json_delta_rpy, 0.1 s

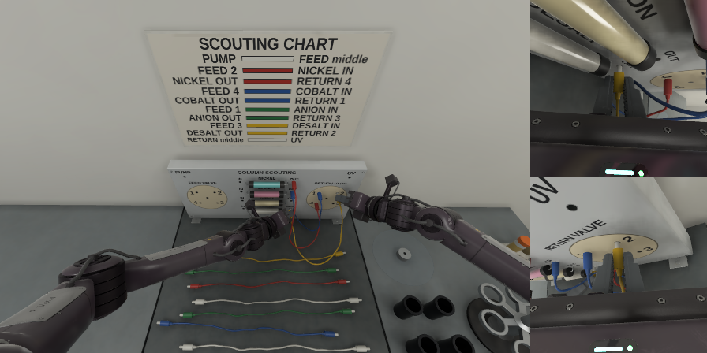R 578 -247 172, 67 42 -61, 0 -83 -56, 12. L 579 -84 76, 64 -59 -49, 0 -64 76, 12. Base. Head 0 48. Camera 135 -2 779, 67 0 -75, 0 -100 0

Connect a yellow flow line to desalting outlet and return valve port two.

{"right": {"position": {"x": 2.9, "y": -0.5, "z": 0.7}, "rotation": {"roll": 0.0, "pitch": -0.2, "yaw": -0.2}, "grip": 0.00}, "left": {"position": {"x": 3.0, "y": 0.3, "z": 0.2}, "grip": 0.00}}
